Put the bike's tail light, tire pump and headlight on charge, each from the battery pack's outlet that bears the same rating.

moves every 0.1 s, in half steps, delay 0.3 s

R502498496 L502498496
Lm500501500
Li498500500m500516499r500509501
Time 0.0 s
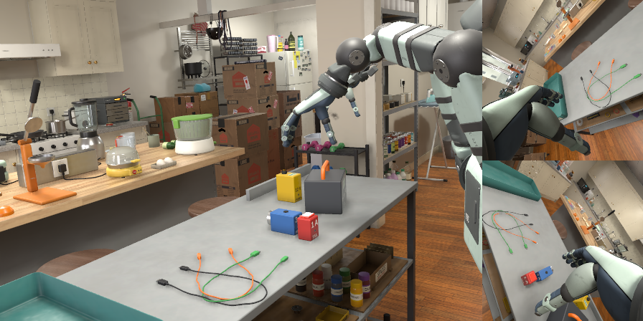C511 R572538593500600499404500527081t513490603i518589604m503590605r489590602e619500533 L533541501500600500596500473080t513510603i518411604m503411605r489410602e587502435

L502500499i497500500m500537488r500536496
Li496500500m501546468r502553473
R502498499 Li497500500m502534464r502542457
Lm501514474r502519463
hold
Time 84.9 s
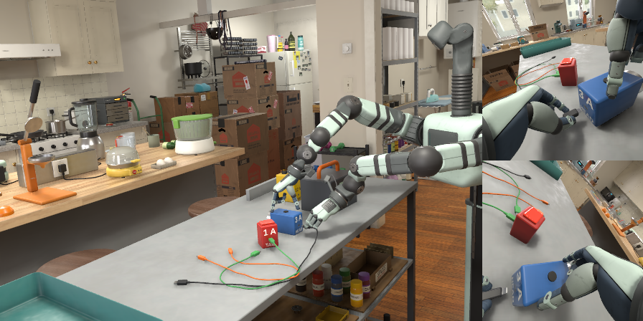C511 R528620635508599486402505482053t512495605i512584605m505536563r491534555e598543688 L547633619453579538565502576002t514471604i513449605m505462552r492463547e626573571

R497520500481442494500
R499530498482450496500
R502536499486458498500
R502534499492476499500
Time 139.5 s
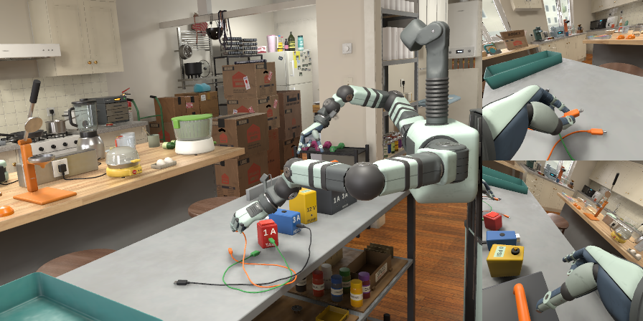C511 R562584696496593463401500510055t513493604i513584605m505537562r491534555e654545726 L492615579463576553583501556000t514470604i514451605m505462552r492464547e571568512

L541476495499510498500t501486495i502513495
L525486497499506498500t501492497i501508497r499499499
L512492499t501494498i501506498
L506496498
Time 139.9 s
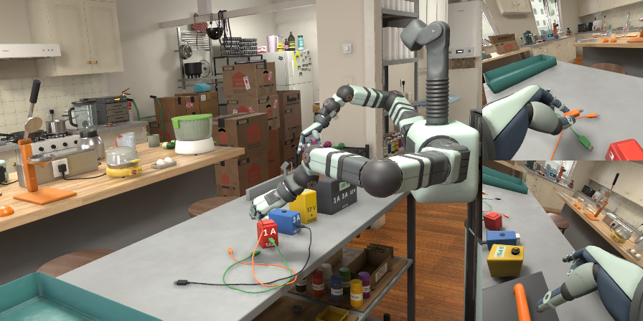C511 R562584696496593463401500510055t513493604i513584605m505537562r491534555e654545726 L507606577470577557589500546001t514470604i513451605m505462552r492464547e576566504

hold
L502498499
hold
hold
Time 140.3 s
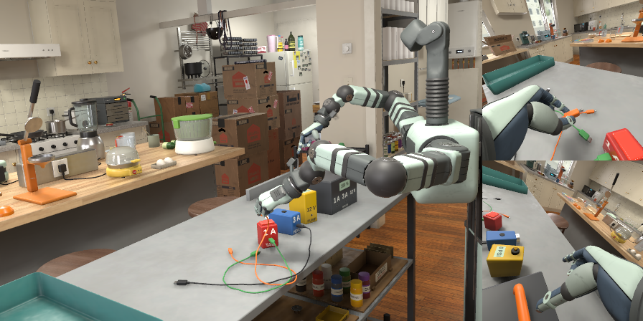C511 R562584696496593463401500510055t513493604i513584605m505537562r491534555e654545726 L508605578471577557589500545001t514470604i513451605m505462552r491463546e577565504

hold
hold
hold
hold
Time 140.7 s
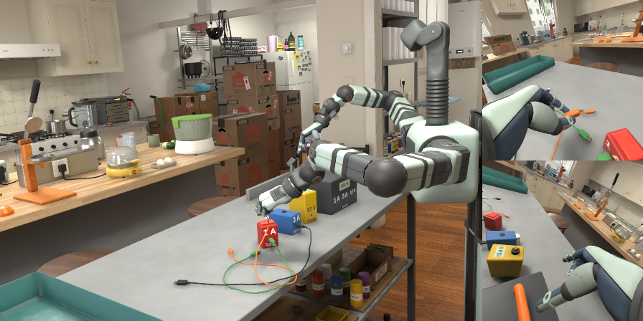C511 R562584696496593463401500510055t513493604i513584605m505537562r491534555e654545726 L508605578471577557589500545001t514470604i513451605m505462552r491463546e577565504

hold
B498497501
B493489504
B487478507
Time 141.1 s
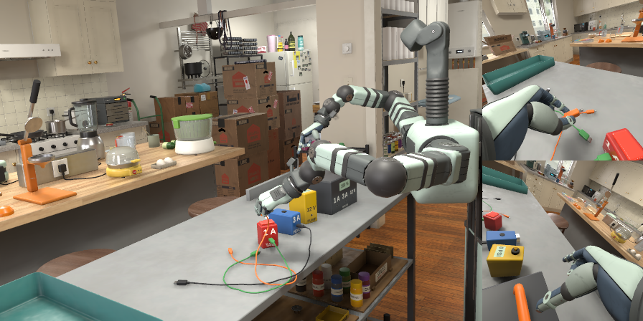C511 R562584696496593463401500510055t513493604i513584605m505537562r491534555e654545726 L508605578471577557589500545001t514470604i513451605m505462552r491463546e577565504

B481468509
B476460511
B472453514
B470448516
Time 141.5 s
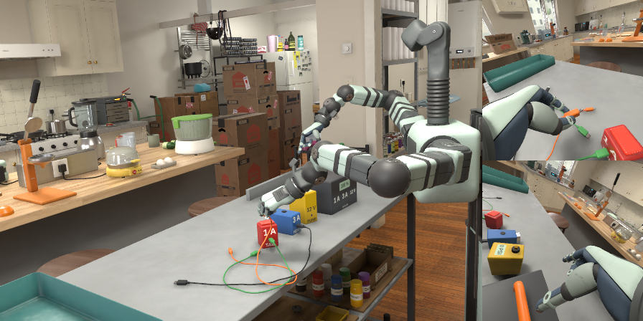C511 R565583699497593463400500509055t513493604i513584605m505537562r491534555e659545733 L513606580470577557588500547001t514470604i513451605m505462552r491463546e585565510

B469445517
B468444517
B468446517
B470449516
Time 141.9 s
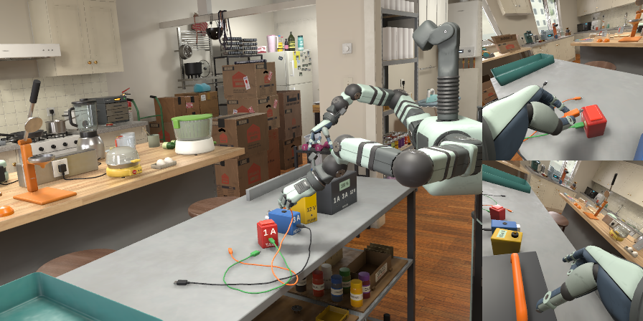C511 R579583716499593463400500504055t513493604i513584605m505537562r491534555e669545752 L533605595467577555586500551001t514470604i513451605m505462552r491463546e606565526

B473454514
B477461512
B482469509
B487478506
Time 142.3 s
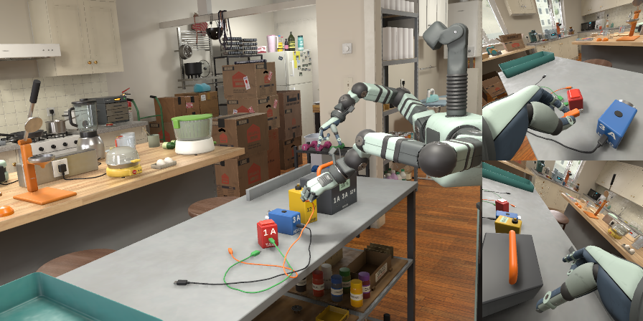C511 R591584733500593462400500499055t513493604i513584605m505537562r491534555e679545773 L551605609464577553583500555001t514470604i513451605m505462552r491463546e627565543

B493488504
hold
hold
hold
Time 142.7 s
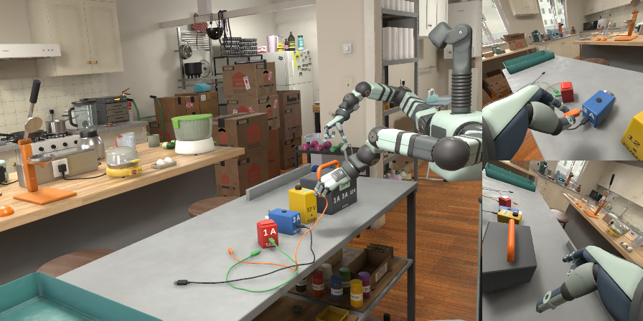C511 R595584740501593462400500497055t513493604i513584605m505537562r491534555e683544782 L558605616464577552582500557001t514470604i513451605m505462552r491463546e636565551

hold
hold
hold
hold
